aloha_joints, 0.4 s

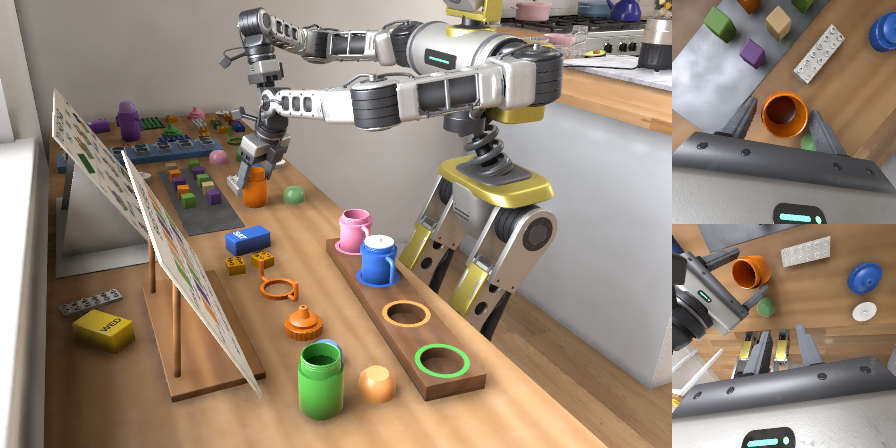R joints 73 64 -58 107 100 -102 41, 399 -276 192, -7 22 -97, 3 -97 -22, 34. L joints 82 -9 -98 65 79 -58 16, 471 -189 65, 20 -35 -91, -88 -48 0, 72. Torso joints 388. Base. Camera 821 1077 543, -37 -83 -42, -92 40 1
[1.440, -0.163, -1.702, 1.132, 1.384, -1.014, 0.276, 0.65, 1.271, 1.124, -1.017, 1.867, 1.747, -1.782, 0.714, 0.31, 0.388, 0.000, 0.000, 0.000]

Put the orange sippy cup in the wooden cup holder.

[1.440, -0.163, -1.702, 1.132, 1.384, -1.014, 0.276, 0.42, 1.271, 1.124, -1.018, 1.867, 1.747, -1.782, 0.714, 0.31, 0.388, 0.000, 0.000, 0.000]
